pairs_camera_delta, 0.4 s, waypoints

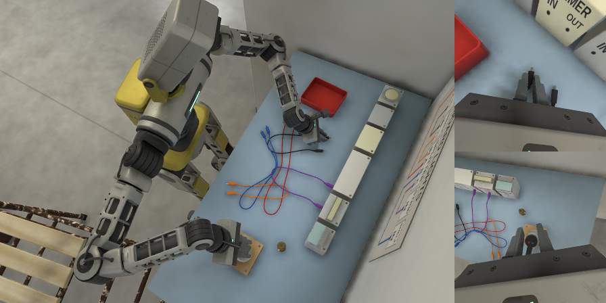R 54 274 979, 57 37 73, -12 92 -37, 27. L 375 -56 1350, 69 30 66, -3 92 -39, 11. Base. Camera 1274, -14 -39 -91

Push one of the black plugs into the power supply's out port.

R: position x=+0 y=+0 z=+0 | L: position x=+31 y=-43 z=-27 rotation rx=+1.2 ry=+3.1 rz=+7.9 grip=-11 | base forward=+0 left=+0 turn_left=+0.0
